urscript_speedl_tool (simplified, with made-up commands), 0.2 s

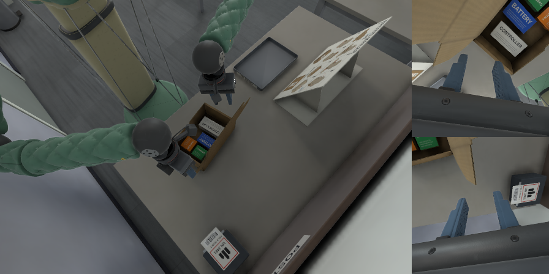R -118 657 156, 21 97 -14, 79 -26 -56, 40. L 0 687 410, 17 98 -8, -97 18 15, 39. Base. Camera 929, -8 93 37, 100 9 0

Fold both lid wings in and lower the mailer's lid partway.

right: speedl(in_tool([0.000, 0.000, 0.000, 0.00, 0.00, 0.00]), a=5)
right: rq_move(163)
left: speedl(in_tool([-0.062, -0.106, -0.042, 0.08, 0.05, 0.65]), a=5)
left: rq_move(164)
set_base([0.000, 0.000, 0.00])
